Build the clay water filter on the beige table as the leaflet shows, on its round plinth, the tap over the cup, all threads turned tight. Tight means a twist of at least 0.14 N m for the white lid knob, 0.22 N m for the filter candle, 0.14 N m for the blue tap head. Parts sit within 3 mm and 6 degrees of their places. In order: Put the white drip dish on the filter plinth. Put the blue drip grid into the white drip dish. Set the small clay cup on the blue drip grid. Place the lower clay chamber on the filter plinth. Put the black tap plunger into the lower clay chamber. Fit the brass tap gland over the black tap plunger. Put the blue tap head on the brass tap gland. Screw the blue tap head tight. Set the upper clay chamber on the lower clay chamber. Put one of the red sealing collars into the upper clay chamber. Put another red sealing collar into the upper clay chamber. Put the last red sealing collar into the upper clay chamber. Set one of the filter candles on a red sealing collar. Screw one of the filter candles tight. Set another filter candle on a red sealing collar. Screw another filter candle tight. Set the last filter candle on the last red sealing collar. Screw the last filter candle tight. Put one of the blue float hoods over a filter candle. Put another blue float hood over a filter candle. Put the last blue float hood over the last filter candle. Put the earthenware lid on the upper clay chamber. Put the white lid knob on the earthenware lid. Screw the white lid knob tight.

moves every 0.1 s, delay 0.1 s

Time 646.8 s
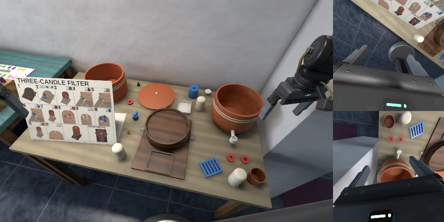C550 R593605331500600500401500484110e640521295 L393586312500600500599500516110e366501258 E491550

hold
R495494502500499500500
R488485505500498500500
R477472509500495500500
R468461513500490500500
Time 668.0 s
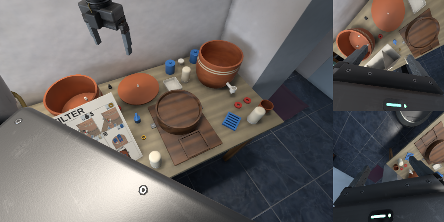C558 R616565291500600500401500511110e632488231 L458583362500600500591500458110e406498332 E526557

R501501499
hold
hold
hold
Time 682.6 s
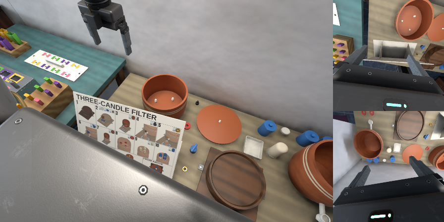C558 R616565291500600499401500511110e632488231 L459583361500600500591500458110e406498332 E526557

B461500500
L495497493 B465500500
B476500500
B491500497
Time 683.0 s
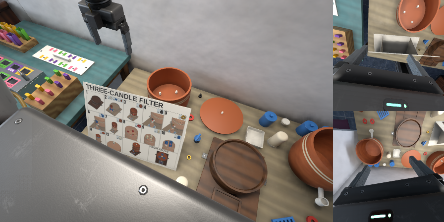C557 R616564292501600500401501511110e633489233 L459583362500600500591500458110e407499334 E526557

B500500487
B502500473
R502501499 B501500459
L500496494 B500500447
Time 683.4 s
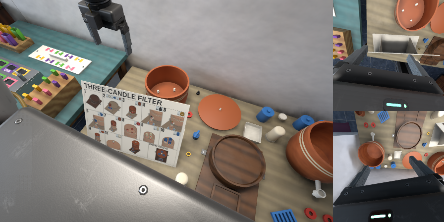C558 R616566291500600499401500511110e632488230 L458584361500600499591500458110e406498330 E526557

R500498494 L501497495 B499500437
R501500498 B500500431
L502501503 B500500429
B500500429
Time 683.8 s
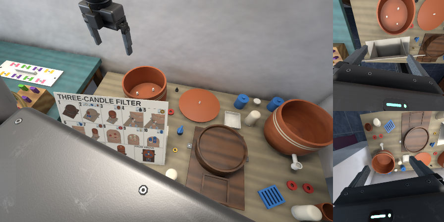C557 R617565291500600500401500511110e632489232 L459583362500600500591500458110e406498333 E526557

B500500433
B500500439
B500500447
B500500459
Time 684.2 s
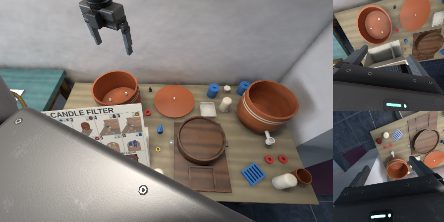C557 R616565291500600500401500511110e632489231 L459583362500600500591500458110e406498333 E526557

R499500502 L498501501 B500500473
R498500502 B500500487
L497500499
R498499501
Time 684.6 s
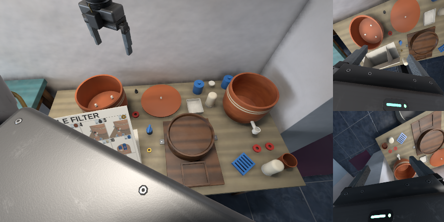C558 R616565291500600500401500511110e632489231 L459583362500600500591500458110e406498332 E526557

hold
hold
hold
hold
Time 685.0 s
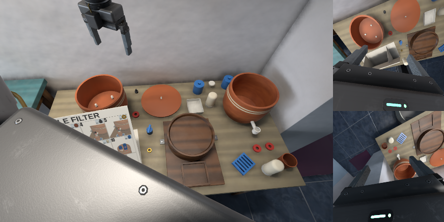C558 R616565291500600500401500511110e632489231 L459583362500600500591500458110e406498332 E526557

hold
hold
B500500493
B500500478
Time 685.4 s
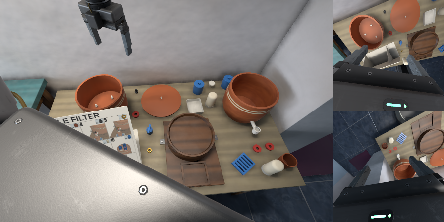C557 R616565291500600500401500511110e632489231 L459583362500600500591500458110e406498332 E526557

R501500499 B500500461
L503499499 B500500447
R503501498 B500500438
R502500498 L502499500 B500500434
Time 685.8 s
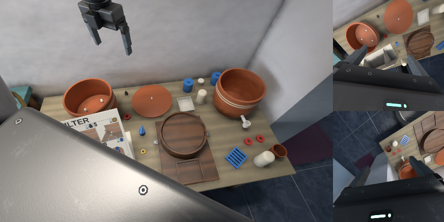C558 R616565291501600500401501511110e633488231 L459583362500600500591500458110e406498332 E526557

L501500500 B500500436
B500500445
B500500457
L498500500 B500500473
